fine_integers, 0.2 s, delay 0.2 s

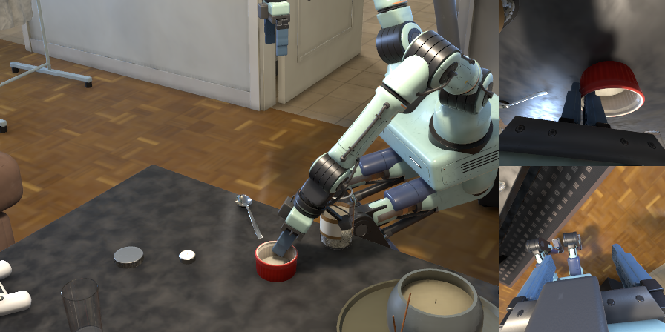R 295 -190 311, 0 0 -100, 0 -100 0, 94. L 448 335 37, 38 -25 -89, 56 83 1, 10. Camera 832 1562 931, -22 -85 -47, -96 26 -2
29509,-19022,31149,-31415,-17,-1,9400,44793,33471,3660,7889,25598,-1739,1041

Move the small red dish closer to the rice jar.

29512,-19020,31148,-31418,-12,4,9400,44796,33464,3658,7948,25610,-1698,3439
